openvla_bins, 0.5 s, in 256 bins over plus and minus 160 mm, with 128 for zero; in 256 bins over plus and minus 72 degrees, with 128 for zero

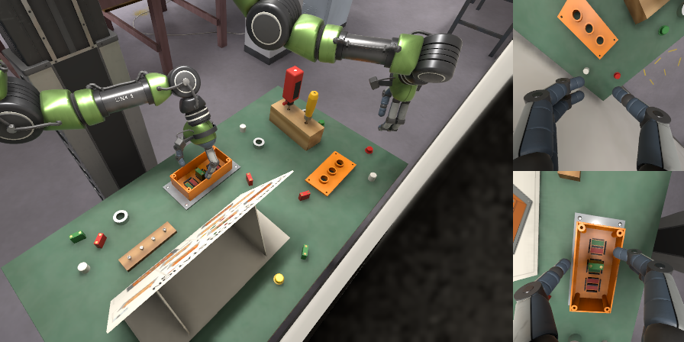R -177 -16 841, -28 72 64, -85 -49 18, 74, tips 0 -51 146, 12 29 147, -12 53 147. L 348 -141 810, -6 61 79, 7 -79 61, 40, tips 0 29 145, 12 -28 146, -12 -28 146. Base. Camera 1604, 6 -61 -79

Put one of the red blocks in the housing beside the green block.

43 189 81 125 155 163 87 128 145 128 128 128 128 128 116 128 128 128 128 128 128 128 82 128 128 128 128 128 128 128 128 128 128 128 128
